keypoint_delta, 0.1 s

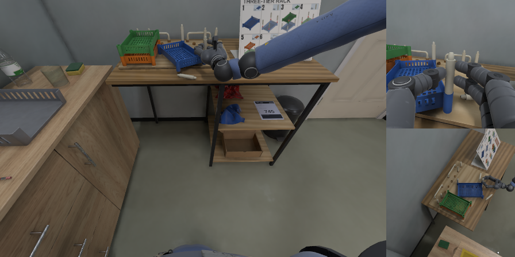R 62 273 815, -20 -1 98, 98 0 20, 13, tips 0 -19 176, 15 17 178, -15 16 177. Base. Camera 379, 0 72 69, 100 0 0

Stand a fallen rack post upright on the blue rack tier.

R500501500512500503487500497t500505498i500496498m500494498 B500500500
